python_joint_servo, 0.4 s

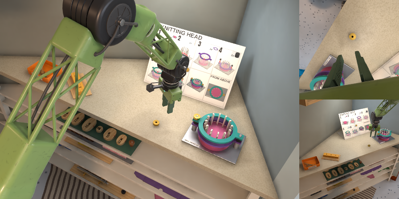R joints -1 40 100 0 40 25, 873 16 108, 0 0 -100, 41 91 0, 34. Torso joints 618. Camera 142 -465 1004, 56 44 -70, 66 -75 5
arm.servo_j([-0.021, 0.706, 1.742, -0.004, 0.692, 0.443])
arm.gripper.move(0.034)
torso.move(0.618)

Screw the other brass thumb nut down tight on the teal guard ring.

arm.servo_j([-0.060, 0.732, 1.806, -0.003, 0.605, -0.089])
